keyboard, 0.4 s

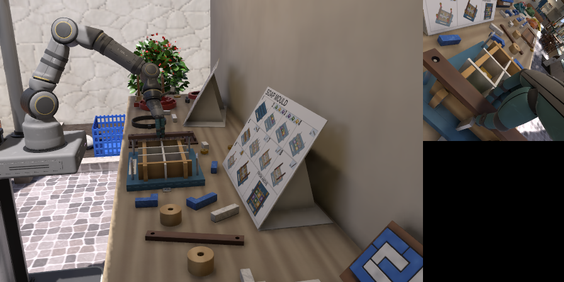R -176 392 1258, 4 100 4, 21 3 -98, 19, tips 14 21 106, 18 53 106, 4 52 105. Base. Camera 490, 0 32 95, 100 0 0

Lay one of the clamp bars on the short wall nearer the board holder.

> a1 f9 w1 x15
